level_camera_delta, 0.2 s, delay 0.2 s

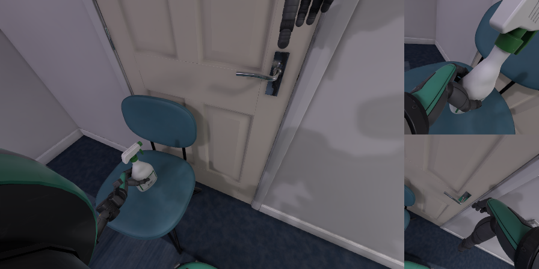R 139 93 324, 0 100 0, 44 0 90, 96, tips 15 -12 123, 21 106 124, 4 106 125, -13 107 122, -28 104 102. L -323 705 426, 60 54 59, 70 2 -72, 50, tips 15 -9 124, 22 -75 126, 4 -74 126, -13 -72 122, -28 -68 109. Camera 1291, -4 72 69, 100 6 0

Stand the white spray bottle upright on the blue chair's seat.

R501500499 L473534505500485501485t504459490i499522494m500515495r501505499l500501500
